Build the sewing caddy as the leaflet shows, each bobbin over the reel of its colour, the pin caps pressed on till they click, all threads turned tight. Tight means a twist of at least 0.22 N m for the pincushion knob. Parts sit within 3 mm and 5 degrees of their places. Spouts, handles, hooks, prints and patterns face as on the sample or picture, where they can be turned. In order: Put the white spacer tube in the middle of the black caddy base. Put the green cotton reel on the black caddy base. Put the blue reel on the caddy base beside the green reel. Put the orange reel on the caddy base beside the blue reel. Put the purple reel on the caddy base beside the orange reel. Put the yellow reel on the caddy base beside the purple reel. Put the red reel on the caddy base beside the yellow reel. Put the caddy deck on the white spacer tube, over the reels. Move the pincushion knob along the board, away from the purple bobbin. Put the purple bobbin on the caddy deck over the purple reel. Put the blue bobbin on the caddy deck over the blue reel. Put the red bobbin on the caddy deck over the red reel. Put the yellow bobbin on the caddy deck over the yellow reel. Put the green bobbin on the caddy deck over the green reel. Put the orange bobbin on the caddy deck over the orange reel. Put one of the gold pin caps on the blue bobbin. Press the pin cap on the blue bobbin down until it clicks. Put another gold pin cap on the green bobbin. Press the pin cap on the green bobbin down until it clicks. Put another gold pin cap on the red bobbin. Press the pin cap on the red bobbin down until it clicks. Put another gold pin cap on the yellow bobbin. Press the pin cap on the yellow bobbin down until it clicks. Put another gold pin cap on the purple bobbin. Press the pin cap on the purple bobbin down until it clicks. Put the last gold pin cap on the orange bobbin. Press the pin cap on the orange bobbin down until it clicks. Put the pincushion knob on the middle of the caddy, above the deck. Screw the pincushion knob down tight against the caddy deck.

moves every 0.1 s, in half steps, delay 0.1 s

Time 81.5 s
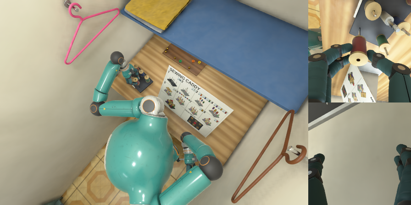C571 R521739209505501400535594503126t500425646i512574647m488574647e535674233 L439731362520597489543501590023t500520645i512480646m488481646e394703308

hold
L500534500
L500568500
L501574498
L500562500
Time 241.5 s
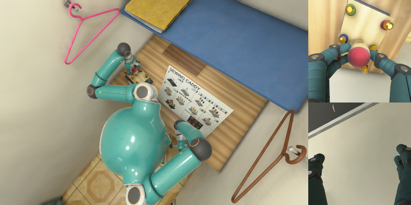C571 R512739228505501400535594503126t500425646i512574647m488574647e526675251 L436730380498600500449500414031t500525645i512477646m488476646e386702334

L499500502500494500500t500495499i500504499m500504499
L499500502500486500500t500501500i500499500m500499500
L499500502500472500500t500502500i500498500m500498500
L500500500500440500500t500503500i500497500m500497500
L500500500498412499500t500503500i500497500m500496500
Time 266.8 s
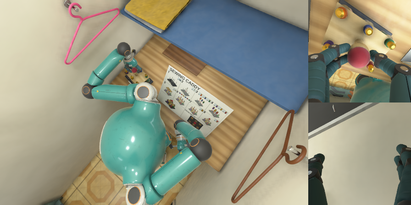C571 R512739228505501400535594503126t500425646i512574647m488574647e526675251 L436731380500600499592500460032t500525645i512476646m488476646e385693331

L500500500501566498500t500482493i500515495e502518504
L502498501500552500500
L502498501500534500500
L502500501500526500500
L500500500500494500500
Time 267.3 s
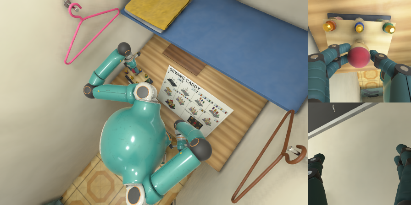C571 R512739228505501400535594503126t500425646i512574647m488574647e526675251 L436731380499600499564500423031t500524645i512476646m488476646e385696332

hold
hold
hold
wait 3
L502500501500510500500
L502500501500518500500
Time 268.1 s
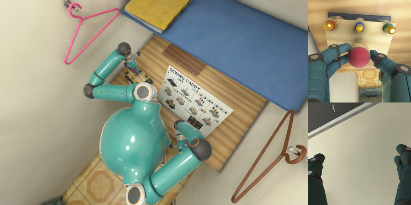C571 R512739228505501400535594503126t500425646i512574647m488574647e526675251 L436731380499600499568500426031t500524645i512476646m488476646e385695332

L502500501500514500500
hold
hold
L502498501t500486495i500511497m500510497
Lt500495499i500504499m500504499
L502496501t500501500i500499500m500499500
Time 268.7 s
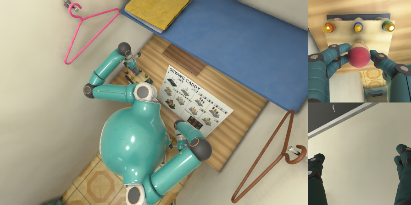C571 R512739228505501400535594503126t500425646i512574647m488574647e526675251 L436731380498600499562500421031t500525645i512476646m488476646e385696333

Lt500502500i500498500m500498500
L500496500t500503500i500497500m500497500
L500492500t500504500i500496500m500496500
L500472500t500511500i500489500m500488500
L503450502i500490500
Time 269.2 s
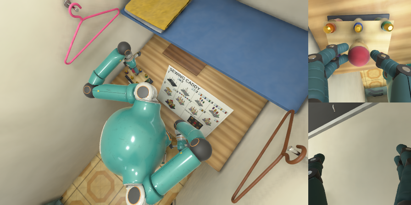C571 R512739228505501400535594503126t500425646i512574647m488574647e526675251 L436729380499600499561500421041t500529645i512472647m488472647e385695333

L524444514t500508500i500492500m500492500
L550450530m500497500e516458575
L571466542e528468600
L582482550e538470607
L585488549e547472601
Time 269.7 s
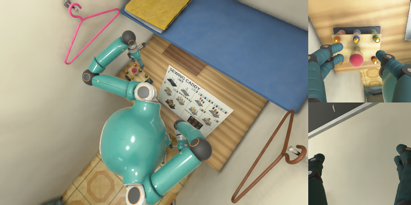C571 R512738228505501400535594503126t500425646i512574647m488574647e526675251 L448717387498600499561500420059t500539645i512462646m488462647e388684348

L578490545e550476589
L563492536
L545494526
L524498514
L500500500500500500500
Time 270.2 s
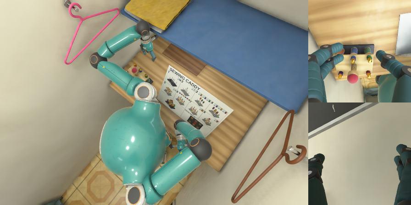C571 R512739228505501400535594503126t500425646i512574647m488574647e526675251 L464715397498600498561500421060t500539645i512462646m488462647e400677369

hold
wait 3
L498500499
L490502493
L480504486
L474506482
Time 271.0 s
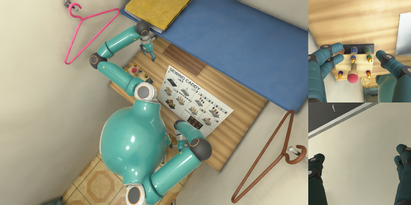C571 R512739228505501400535594503126t500425646i512574647m488574647e526675251 L464715396498600498561500421060t500539645i512462646m488462647e399677368

L471506482
L478504487
L485504490
L492502494
hold
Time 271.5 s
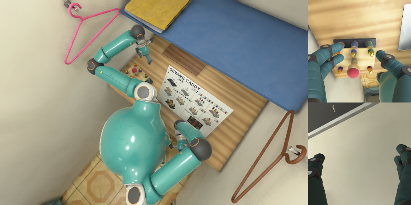C571 R512739228505501400535594503126t500425646i512574647m488574647e526675251 L457716392498600498561500421060t500539645i512462646m488462647e395680361

hold
hold
hold
hold
hold
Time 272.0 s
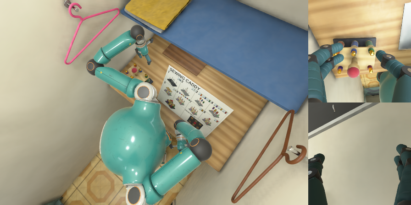C571 R512739228505501400535594503126t500425646i512574647m488574647e526675251 L457716392498600498561500421060t500539645i512462646m488462647e395680361

hold
hold
hold
hold
hold
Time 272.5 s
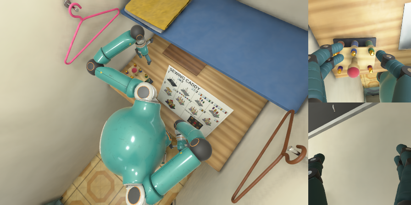C571 R512739228505501400535594503126t500425646i512574647m488574647e526675251 L457716392498600498561500421060t500539645i512462646m488462647e395680361

done
